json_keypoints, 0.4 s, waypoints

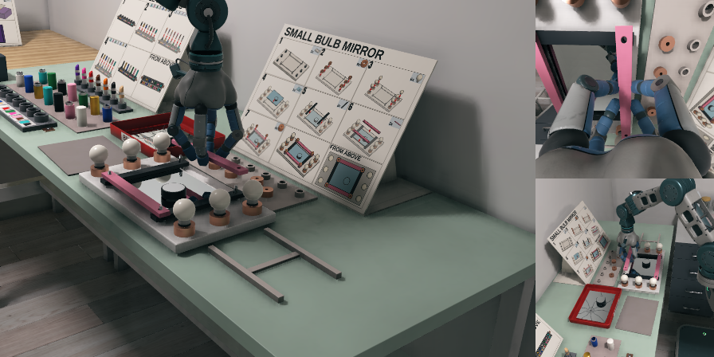R 556 -94 78, 0 0 -100, 73 -68 0, 29, tips 0 -23 157, 24 0 157, 0 25 156, -22 0 157. Camera -69 -1047 501, 58 72 -38, 79 -62 4
{"arm": {"points": [556.2, -93.7, 197.6, 538.0, -77.1, 77.7, 573.6, -110.4, 77.5], "thumb": [0.0, -22.7, 156.5], "index": [23.7, 0.0, 157.3], "middle": [0.0, 24.9, 156.4], "ring": [-22.0, 0.0, 156.5]}}

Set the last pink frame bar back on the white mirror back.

{"arm": {"points": [556.1, -92.6, 180.2, 544.1, -80.8, 60.1, 568.5, -104.4, 60.2], "thumb": [0.0, -8.9, 150.3], "index": [0.6, 0.0, 145.9], "middle": [1.0, 4.9, 146.4], "ring": [-2.0, 0.0, 146.5]}}
